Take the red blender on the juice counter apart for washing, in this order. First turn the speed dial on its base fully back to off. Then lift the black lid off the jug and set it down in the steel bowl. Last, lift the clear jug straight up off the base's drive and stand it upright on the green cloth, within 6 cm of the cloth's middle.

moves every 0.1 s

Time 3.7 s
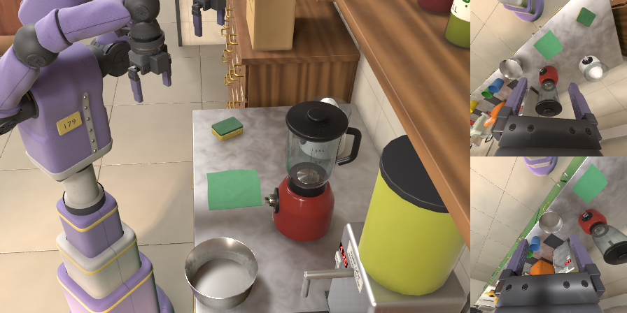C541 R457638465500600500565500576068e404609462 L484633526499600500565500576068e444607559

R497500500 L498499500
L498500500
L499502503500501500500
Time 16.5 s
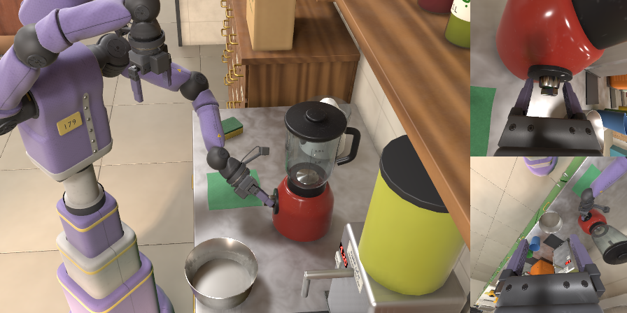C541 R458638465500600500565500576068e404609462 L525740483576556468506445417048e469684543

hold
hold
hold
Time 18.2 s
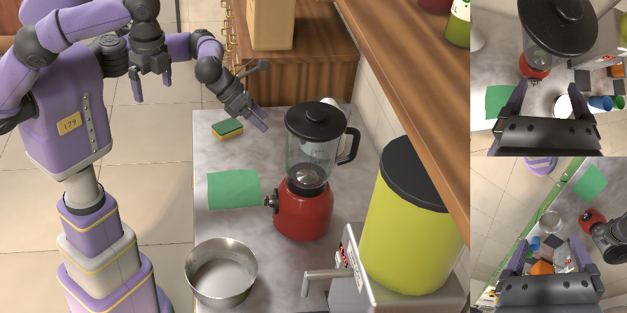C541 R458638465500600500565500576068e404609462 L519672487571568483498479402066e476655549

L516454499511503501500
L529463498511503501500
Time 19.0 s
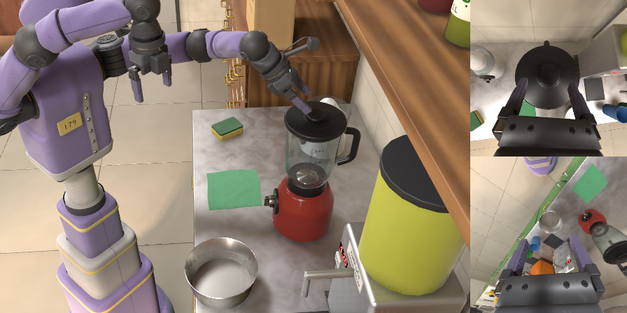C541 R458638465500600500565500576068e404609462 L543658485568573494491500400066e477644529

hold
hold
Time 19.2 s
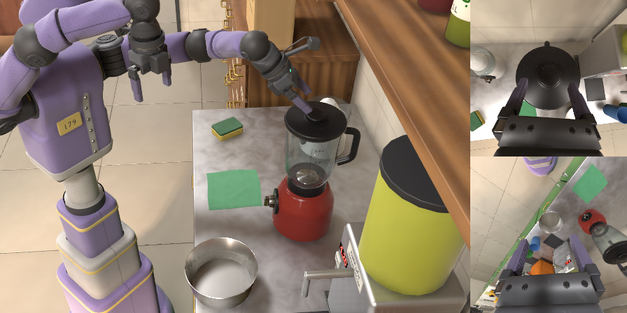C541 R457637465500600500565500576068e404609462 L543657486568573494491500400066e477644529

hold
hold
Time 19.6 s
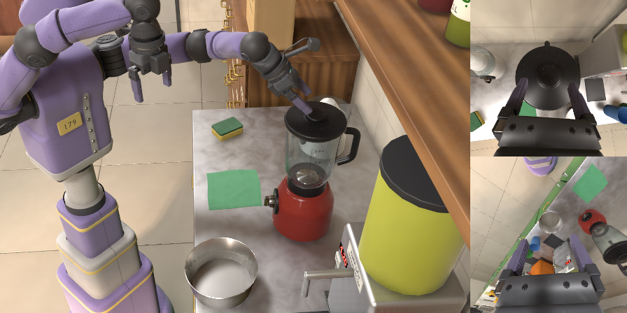C541 R458638465500600500565500576068e404609462 L543658486568573494491500400066e477645529

hold
hold
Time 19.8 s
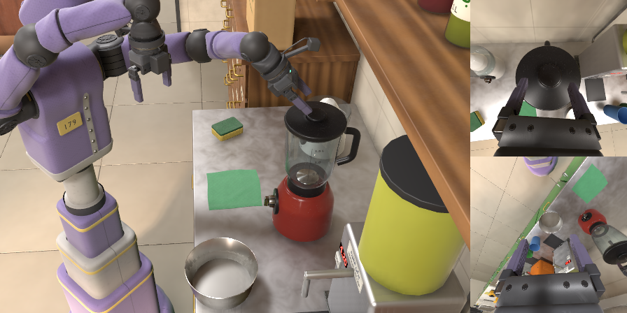C541 R458638465500600500565500576068e404609462 L543658486568573494492500400066e477645529

L501505500500500500497
L505510499
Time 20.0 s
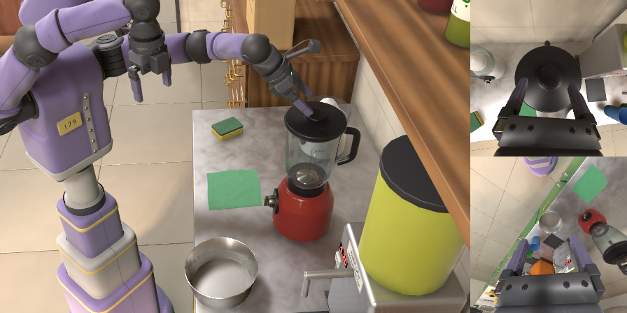C541 R458638465500600500565500576068e404609462 L544660486568573494492500400066e477645529

L507513498
L508514497
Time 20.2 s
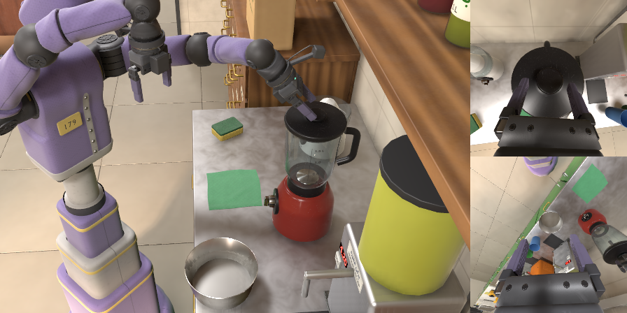C541 R458638465500600500565500576068e404609462 L547663485568573494492500400063e477646527

L507511498
L504508499
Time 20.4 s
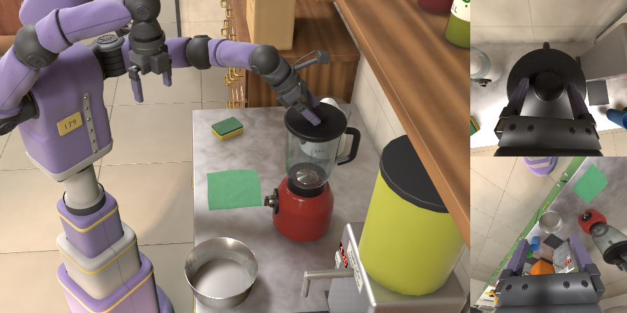C541 R458638465500600500565500576068e404609462 L549666485568573494492500400063e477647525

L500504500499500500500
hold
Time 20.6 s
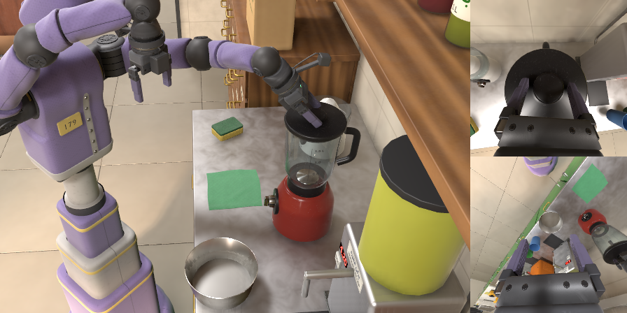C541 R458638465500600500565500576068e404609462 L549666484568573494492500400063e477647525

hold
L496499501500500500460
L496499500500500500460
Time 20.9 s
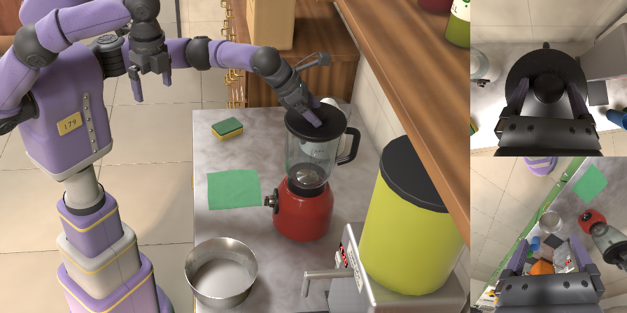C541 R458637465500600500565500576068e404609462 L549666485568573494492499400063e477648525

L497499500500500500460
L497499501500500500460
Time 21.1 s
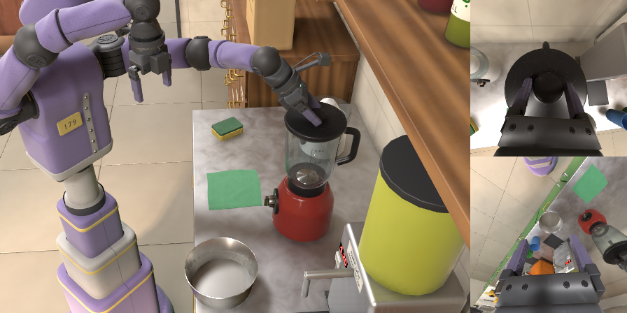C541 R458638465500600500565500576068e404609462 L549666484568573494492499400051e477647525

L497499501500500500490
L497499501500500499490
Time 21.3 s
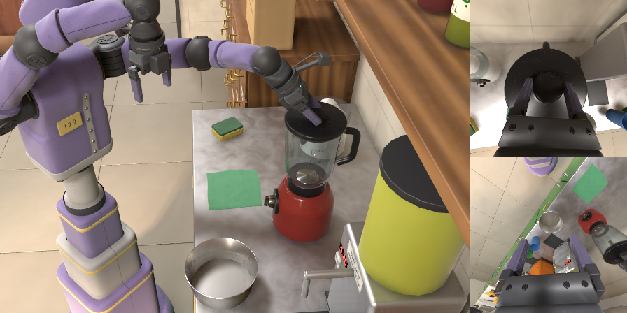C541 R458638465500600500565500576068e404609462 L549666485568573494492499400050e477647525

L496499500500500499490
hold
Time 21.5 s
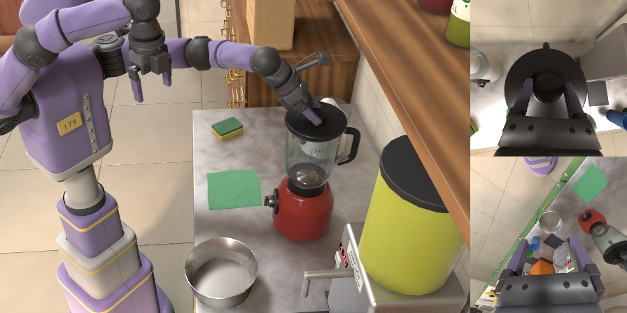C541 R458638465500600500565500576068e404609462 L549666485568573494492499400050e477648525

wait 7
L497498501
hold
hold
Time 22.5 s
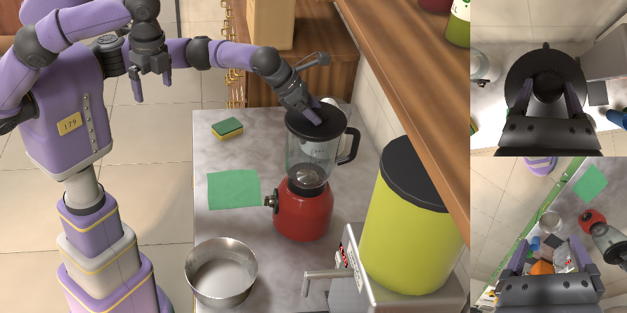C541 R458638465500600500565500576068e404609462 L549666485568573494492500400050e477647525

L496499500
L496497500
L496489500
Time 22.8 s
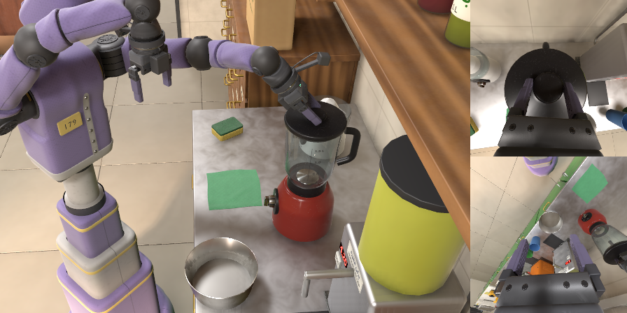C541 R458638465500600500565500576068e404609462 L549666484568573494492500400050e477647525

L494481498
L484483489500503500500
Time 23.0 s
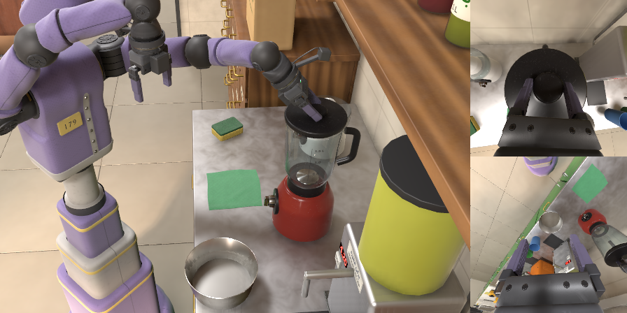C541 R458638465500600500565500576068e404609462 L549662484568573494492499400050e477645524

L473489479500506500500
L464494471500508500500
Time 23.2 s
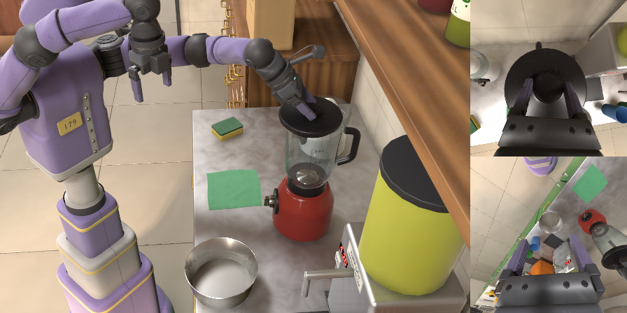C541 R458638465500600500565500576068e404609462 L543659479568573491487500401050e477645524

L459498465500510500500
L457499463500511500500
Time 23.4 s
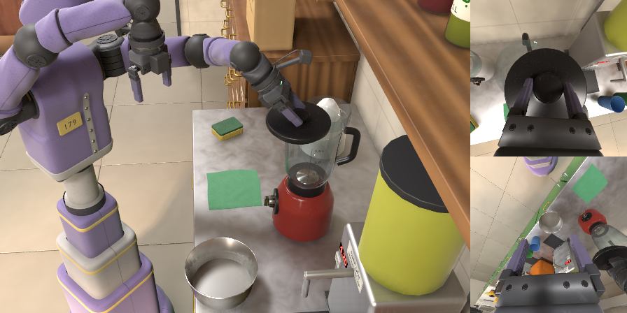C541 R458637465500600500565500576068e404609462 L535659472567573486480500402050e477645523

L457501462500511501500
L458507463500512501500e497501487
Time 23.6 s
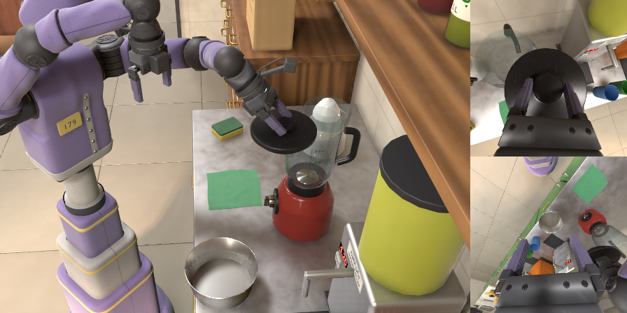C541 R458638465500600500565500576068e404609462 L526659463566573481472500404050e476646521

L459514465500512500500
L464525469500512500500
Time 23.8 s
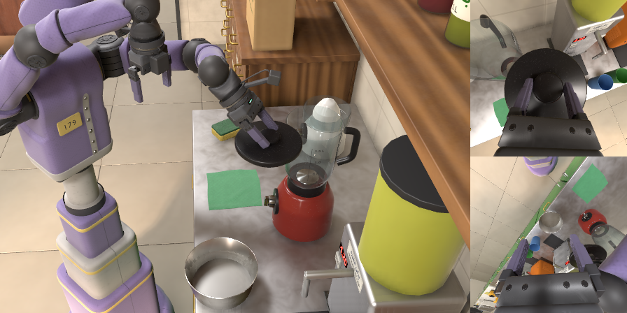C541 R458638465500600500565500576068e404609462 L518662455564573475463500407050e476646518

L470536474500512501500
L476544479499512501500
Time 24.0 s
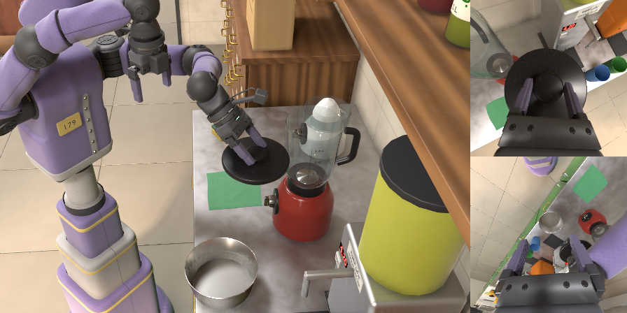C541 R457638465500600500565500576068e404609462 L512670449561573470455500411050e476651517

L480548483499512500500
L481549485500511500500
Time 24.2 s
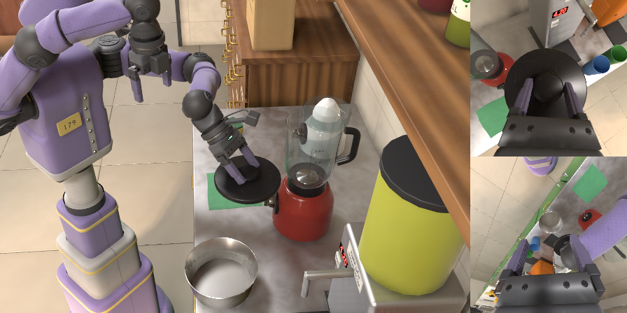C541 R458638465500600500565500576068e404609462 L508681445558573464447500415050e476656517

L481549486500511500500
L481549485500511500500
